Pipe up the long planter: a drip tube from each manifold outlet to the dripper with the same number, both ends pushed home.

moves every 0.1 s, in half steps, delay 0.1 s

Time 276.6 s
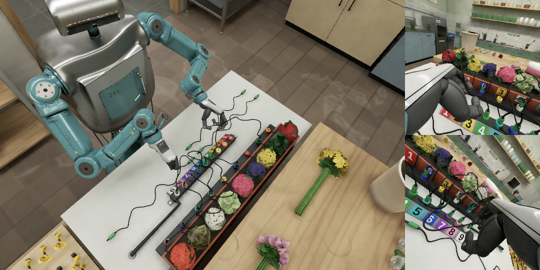C561 R479739354504599489563489423011t518528607i517566607m506543574e405731350 L524733392500564423400506504011t517472607i517434608m506456574e508728499

R488526500479492529500e532384422 L509508570532520491500
R484528498479494531500e538396451 L514510569532520491500
R486530502479494531500e542418480 L518512568530518490500
R485532504479494529500e543434499 L520514568530518488500
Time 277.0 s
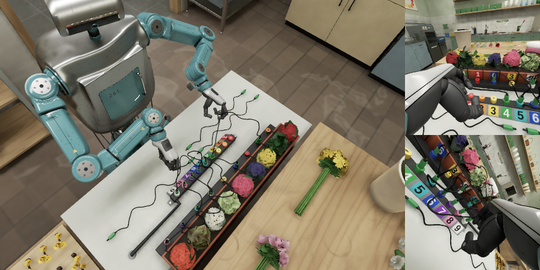C561 R476745354483595473569492428011t518528607i517566607m506543574e412711337 L525736408495580440403509521011t517472607i518434608m506456574e513714514

R482538509479494529500e543450511 L524516568532518489500
R478544513479494529500e543464521 L528518569532516489500
R473552520482494528500e540478526 L529518571530516488500
R470556526484494522500e536492530 L522520566530518490500
